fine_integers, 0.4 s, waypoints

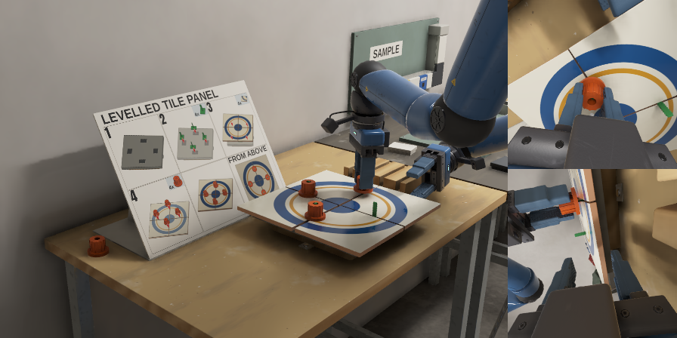R 402 -103 70, -1 98 -18, 0 -18 -98, 52. L 479 -17 88, 0 0 -100, -76 65 0, 27. Base. Camera -206 1079 579, 64 -69 -34, -74 -68 0
40232,-10317,7043,-17550,-32,70,5246,47878,-1675,8824,13113,-28517,-44,2746,0,0,0

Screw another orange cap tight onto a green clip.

40254,-10305,7035,-17553,-39,59,5246,47890,-1681,8681,-1382,-31372,-65,10,11,5,-1
